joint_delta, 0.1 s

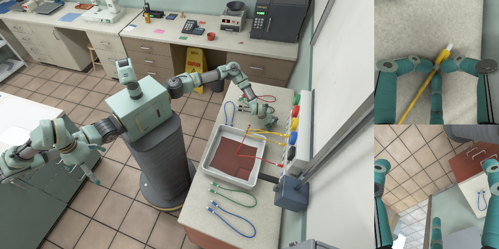R joints 165 69 -109 123 -107 160 117, 218 -344 441, 0 0 -100, 57 82 0, 142, tips 0 -82 147, 71 41 147, -71 41 147. L joints 88 76 -123 86 62 -56 -72, 462 671 8, 33 47 -82, 46 67 58, 15, tips 0 16 133, 13 -8 133, -13 -8 133. Torso joints 434. Base. Camera 768 -232 1132, -50 35 -79, 65 76 -8

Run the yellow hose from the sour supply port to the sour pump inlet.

R498499501500501498502500 L495499499497496506504494t500501500i495503500m505503500 B500500500
